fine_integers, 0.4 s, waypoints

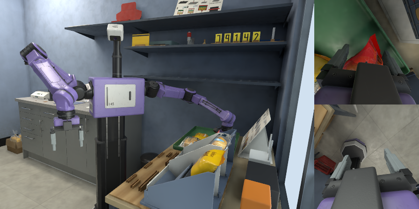R 432 -329 1030, 0 0 -100, 0 -100 0, 94. L 446 612 866, 0 0 -100, 96 -28 0, 94. Base. Camera 1302 -370 1359, -87 47 -17, 47 88 3
43215,-32865,103049,-31381,-51,-42,9400,44641,61168,86588,25084,18850,22,9397,0,0,0

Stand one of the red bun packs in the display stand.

43253,-32796,103055,-31386,-50,-44,9400,44518,61157,85677,25089,18894,17,5400,-18,0,-4
